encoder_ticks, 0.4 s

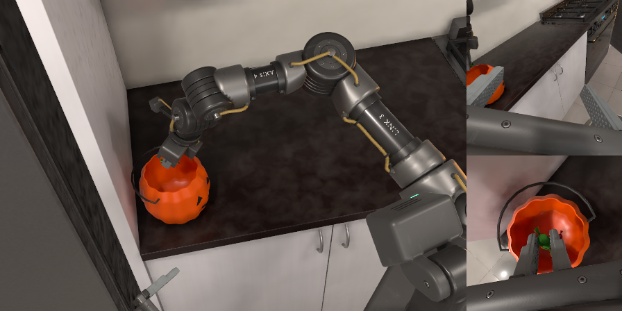R joints 114 20 -107 81 -69 3 -36, 685 -168 185, 43 7 -90, 15 -99 0, 17. L joints 62 51 -31 134 -53 24 -113, 391 106 271, -4 -96 -29, -89 16 -42, 110. Torso joints 715. Camera 52 378 1160, 40 -50 -77, -82 -57 -7
3350,2278,831,2971,1260,2085,1636,17,2750,2627,1691,3571,1449,2318,767,110,715

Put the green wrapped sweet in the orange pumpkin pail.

3298,2217,797,2836,1235,2181,1564,14,2749,2628,1691,3570,1449,2319,766,110,715
